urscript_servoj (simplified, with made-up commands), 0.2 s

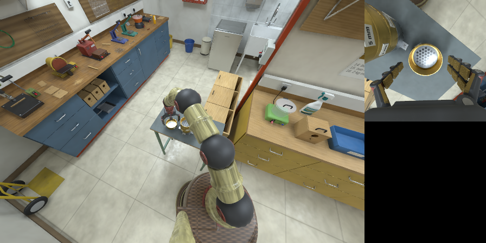R joints -27 50 24 67 0 39 12, 651 319 65, -1 -1 -100, -26 97 0, 124. Torso joints 408. Camera 52 200 1025, 54 2 -84, 4 -100 0
servoj([-0.4736, 0.8806, 0.4144, 1.1612, 0.0005, 0.6886, 0.2138])
rq_move(15)
set_torso([0.408])

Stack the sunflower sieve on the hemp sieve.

servoj([-0.4732, 0.8840, 0.4172, 1.1600, 0.0018, 0.6789, 0.2131])
